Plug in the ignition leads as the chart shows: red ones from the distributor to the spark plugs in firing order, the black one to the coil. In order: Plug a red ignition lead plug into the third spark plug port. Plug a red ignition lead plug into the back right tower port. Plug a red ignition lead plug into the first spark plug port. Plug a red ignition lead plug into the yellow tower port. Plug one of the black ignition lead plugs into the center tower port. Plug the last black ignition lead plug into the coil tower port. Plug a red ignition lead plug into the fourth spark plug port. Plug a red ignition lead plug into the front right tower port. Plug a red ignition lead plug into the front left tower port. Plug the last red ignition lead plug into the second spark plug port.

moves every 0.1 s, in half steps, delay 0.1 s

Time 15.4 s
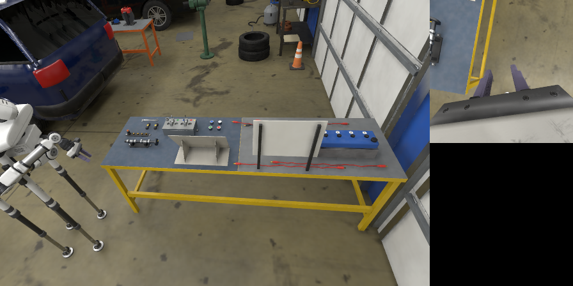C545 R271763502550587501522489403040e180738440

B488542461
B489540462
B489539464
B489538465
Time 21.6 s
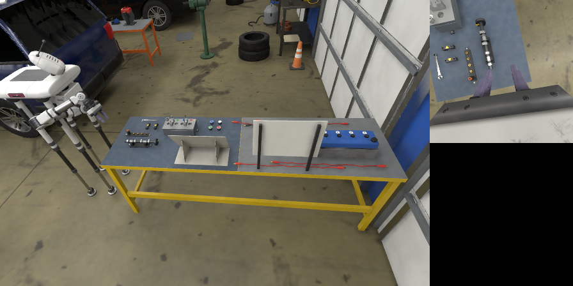C545 R268763606547587483486489402040e162738583

B507545500
B507546500
B507546501
B507546501
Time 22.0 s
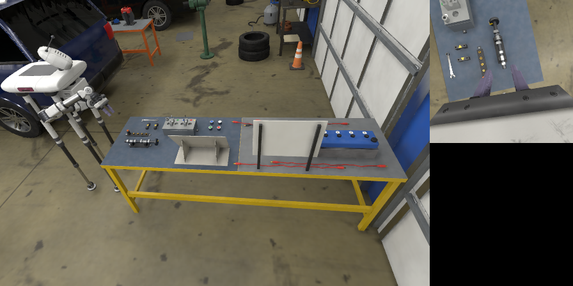C545 R274763626547587483486489402040e168738603

B507547501
B507547500
B507547500
B507546501
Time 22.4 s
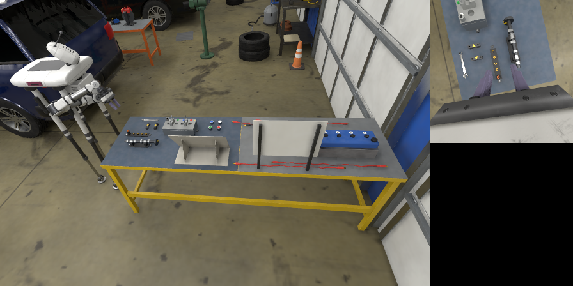C545 R280763646547587483486489402040e174738623

B507546501
B507546500
B507546500
B507546501
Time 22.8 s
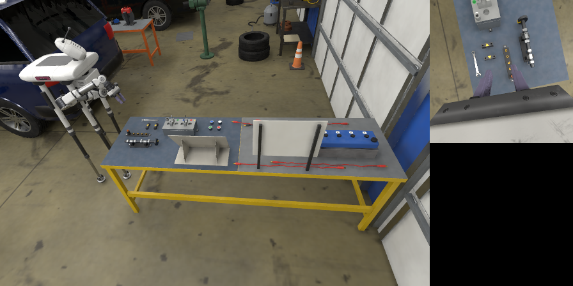C545 R286763666547587484486489402040e180738642

B507546501
B507545500
B507545500
B506544501
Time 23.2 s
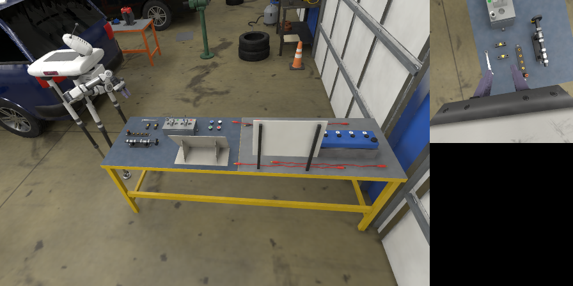C545 R292763685547587484486489402040e186738662

B506543501
B506543501
B507542500
B507541500
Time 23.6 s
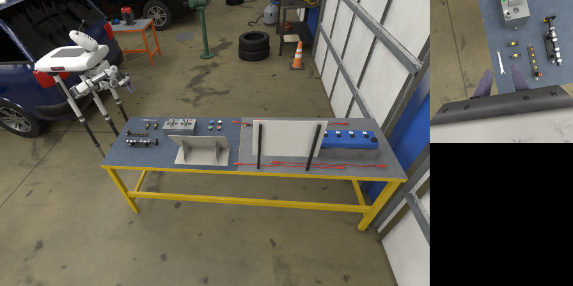C545 R297763704547587484487489402040e191738680

B506541500
B506540501
B506539501
B506538501
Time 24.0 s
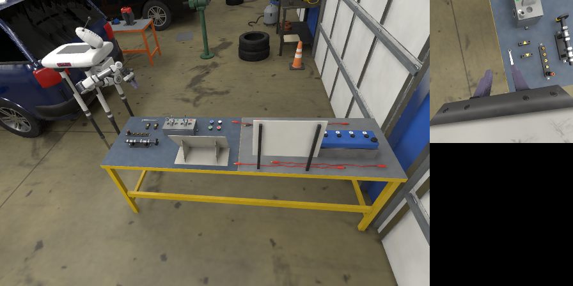C545 R303763722547587484487489402040e196738697

B505537500
B505536500
B505535500
B505533501
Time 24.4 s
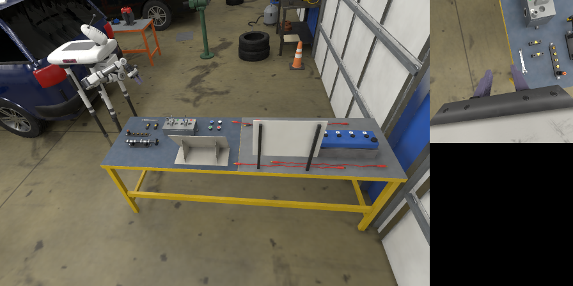C545 R307763738547587484487489402040e201738713

B505532501
B505531500
B505530500
B504529500
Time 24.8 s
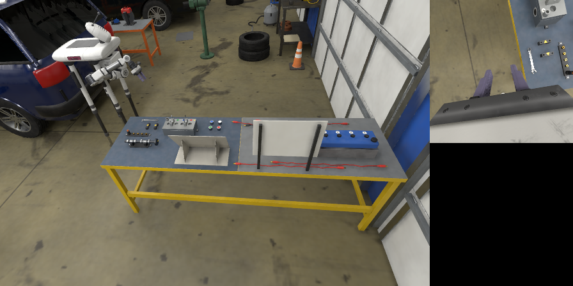C545 R311763751547587484487489401040e205738726

B504527500
B504526500
B504524501
B503523501
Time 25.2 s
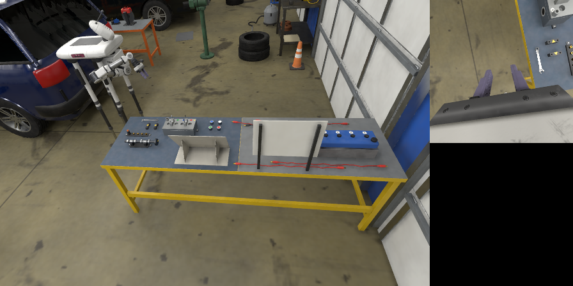C545 R315763763547587484487489401040e208738737

B503521500
B503520500
B503518500
B503517500
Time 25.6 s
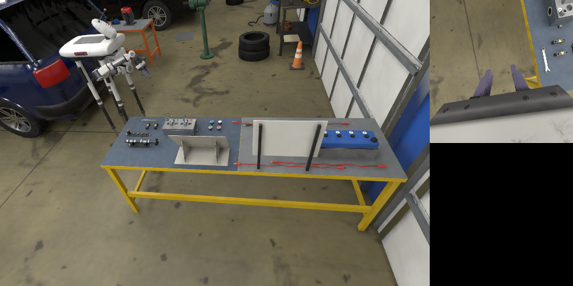C545 R317763772547587484487489401040e211738746

B502515500
B502514500
B502512500
B502510500
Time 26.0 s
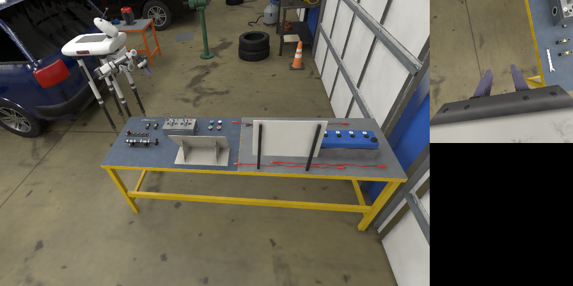C545 R319763778547587484487489401040e212738752

B501508501
B501507501
B501505500
B500504500
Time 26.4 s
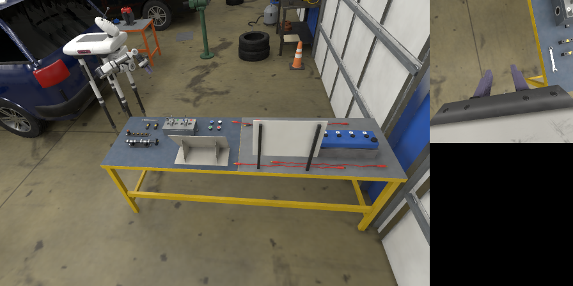C545 R320763782547587484487489401040e213738755

hold
hold
hold
hold
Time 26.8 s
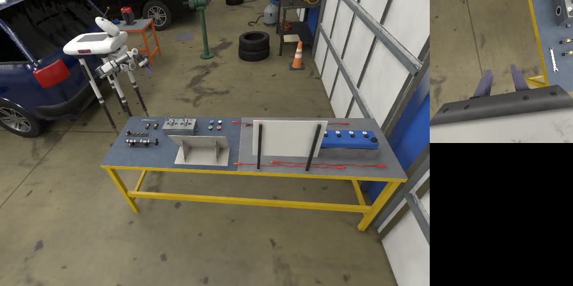C545 R320763783547587484487489401040e213738755

hold
B503500500
B507500500
B511500500
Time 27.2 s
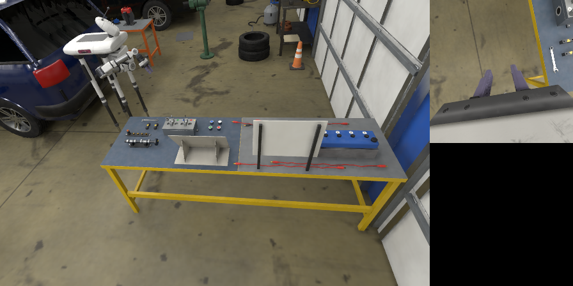C545 R321763782547587484487489401040e215738755

B515499500
B519499500
B522499500
B525499500
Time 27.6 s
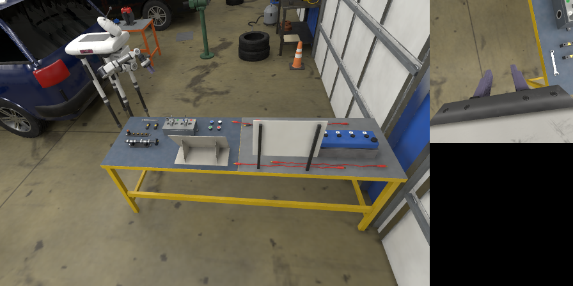C545 R328763781547587484487489401040e222738754

B529499500
B532499500
B535498500
B539498500
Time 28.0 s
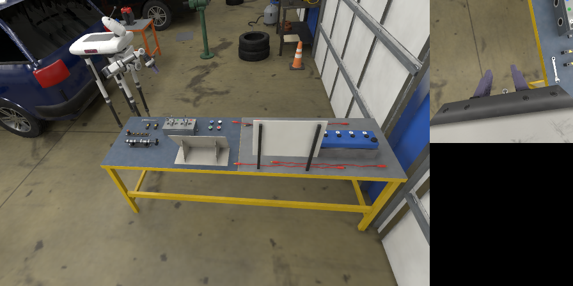C545 R341763779547587484487489401040e236738752

B542498500
B545498500
B548498500
B551498500
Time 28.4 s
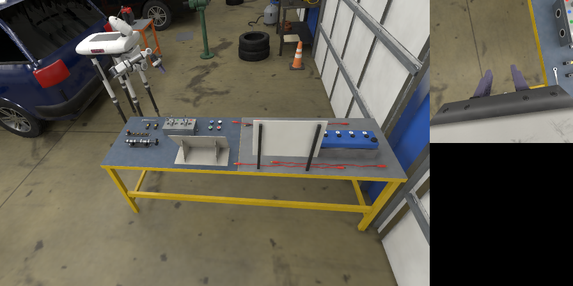C545 R360763776547587484487489401040e255738748

B553498500
B556497500
B558497500
B561497500
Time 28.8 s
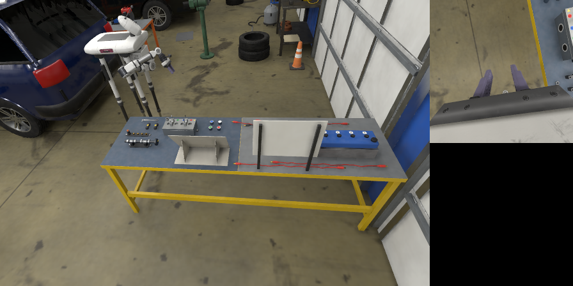C545 R383763772547587484487489401040e280738744

B563498500
B565498500
B567497500
B568496500
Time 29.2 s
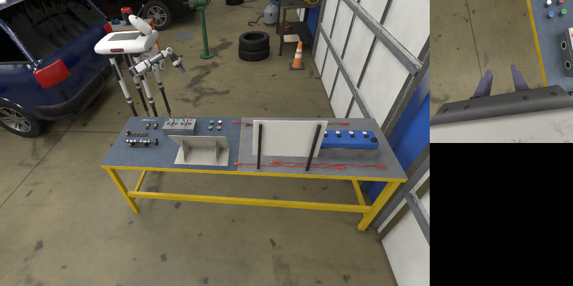C545 R411763767547587484487489401040e308738739

B570497499
B571497499
B572497500
B573497501
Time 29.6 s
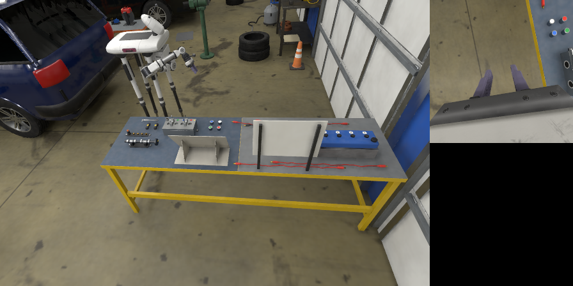C545 R441763761547587484487489401040e338738734

B574497500
B575496500
B576496500
B576497500
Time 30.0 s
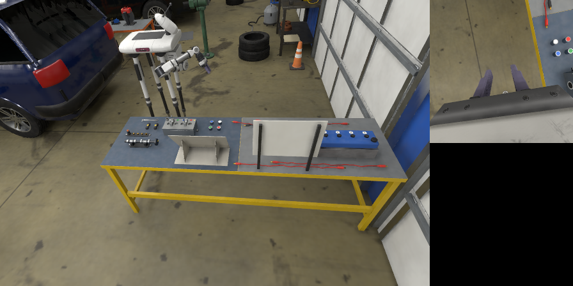C545 R473763756547587484487489401040e371738728

B576497500
B575497500
B575497500
B575497499
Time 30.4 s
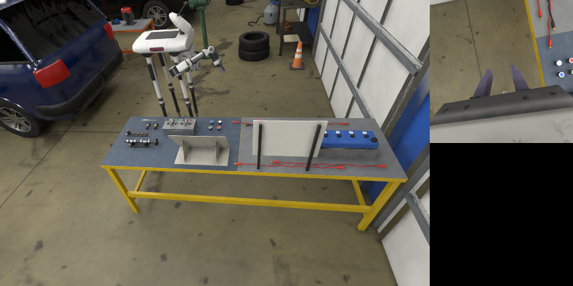C545 R506763750547587484487489401040e404738723

B574496499
B573496500
B572497500
B572497500
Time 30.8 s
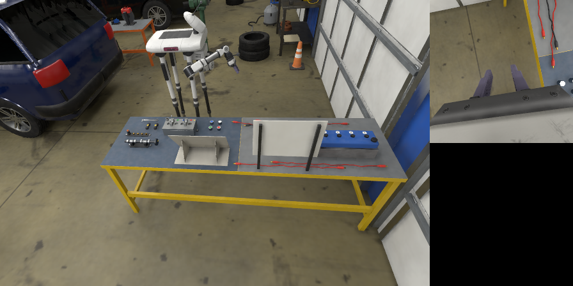C545 R538763744547587484487489401040e435738717

B570497500
B568497500
B567497500
B565497500
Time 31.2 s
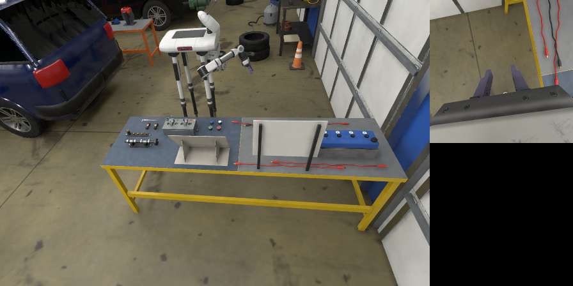C545 R568763739547587484487489401040e465738712

B563497500
B560498500
B558498500
B556498500
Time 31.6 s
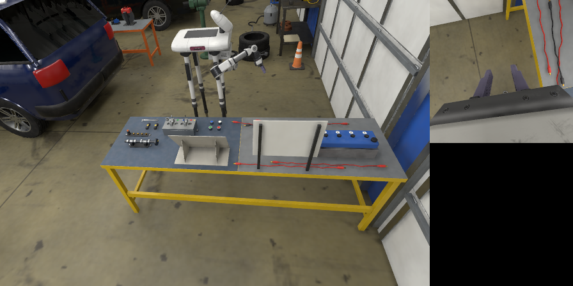C545 R595763734547587484487489401040e492738707

B554497500
B551497500
B548498500
B545498500
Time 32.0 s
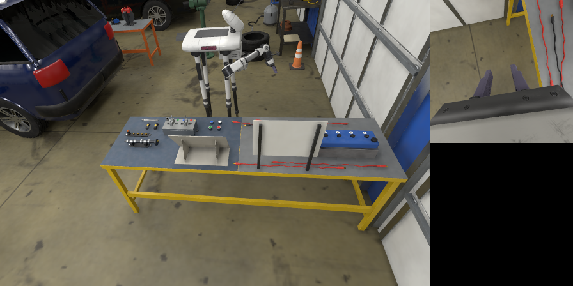C545 R618763730547587484487489401040e514738703

B542498500
B538498500
B535499500
B532499500
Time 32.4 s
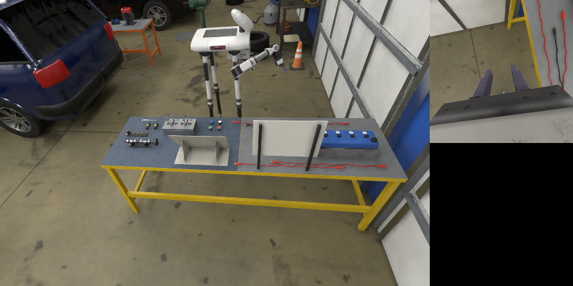C545 R636763727547587484487489401040e531738700

B529499500
B525499500
B522499500
B518499500
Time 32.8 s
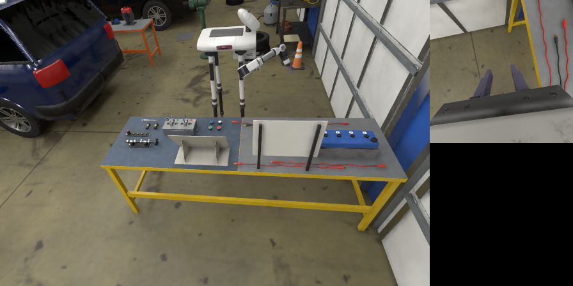C545 R648763725547587484487489401040e542738698

B514499500
B511499500
B507500500
hold
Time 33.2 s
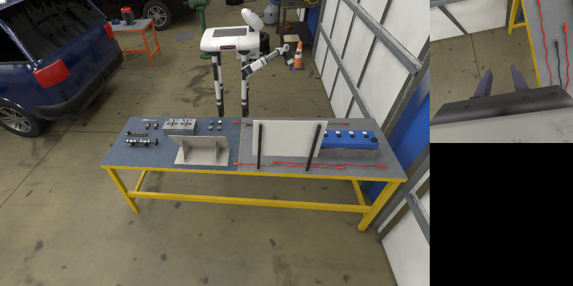C545 R654763724547587484487489401040e547738697

hold
hold
hold
hold
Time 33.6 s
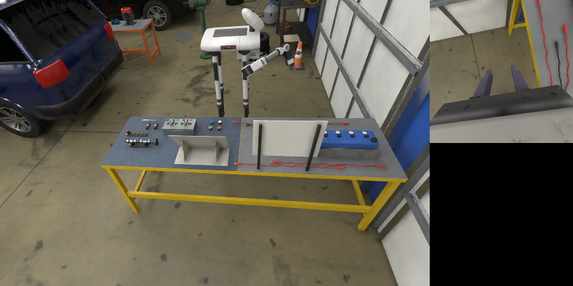C545 R654763724547587484487489401040e547738697

hold
hold
B501501498
B504503493
B508507487
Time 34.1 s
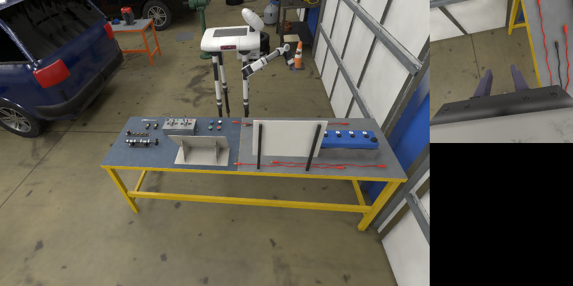C545 R654763724547587484487489402040e547738698

B513510480
B517513474
B520515468
B523518462
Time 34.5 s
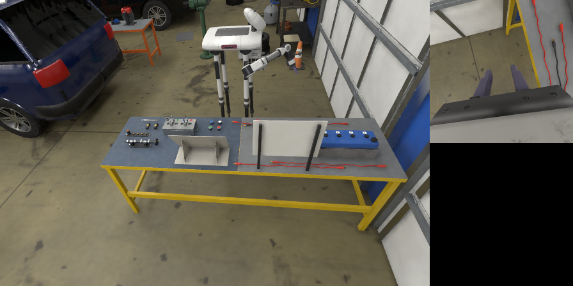C545 R656763719546587481480489403040e548738700

B527521456
B531523451
B534525446
B537527442
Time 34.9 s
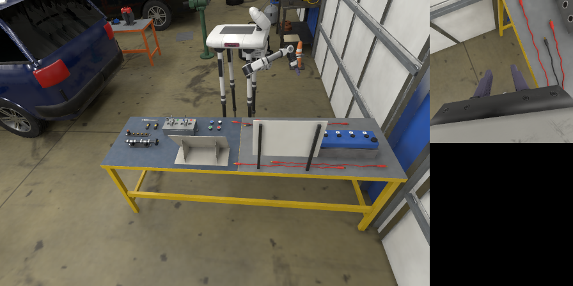C545 R660763708543587474467489406040e550738705

B540529437
B543531433
B545532430
B547533427
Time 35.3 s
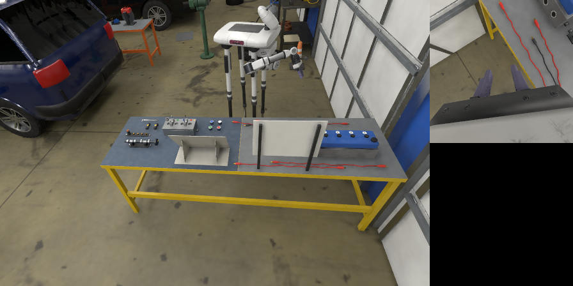C545 R662763693537587467449489415040e554738711

B548534424
B550535422
B551536420
B552537419
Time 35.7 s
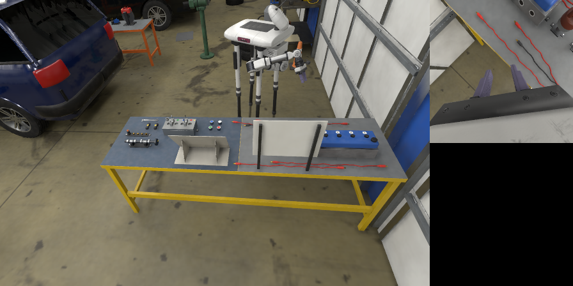C545 R660763674528587459431489429040e560738717

B553537419
B553537419
B552536419
B551536419
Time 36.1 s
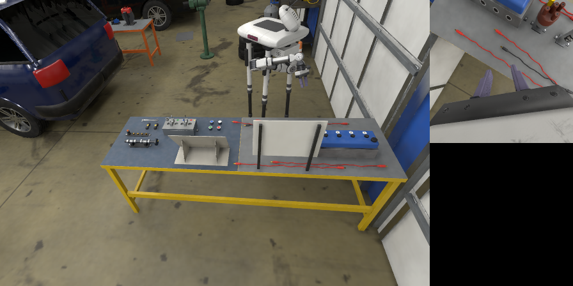C545 R655763655517587453415489448040e567738722

B551535420
B550535423
B548534426
B546533428
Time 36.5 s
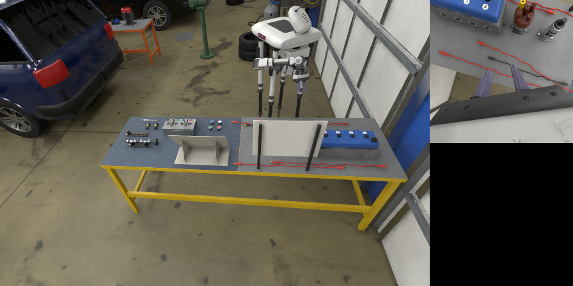C545 R644763638506587451405489470040e575738724

B544531431
B541530435
B538528439
B535526443
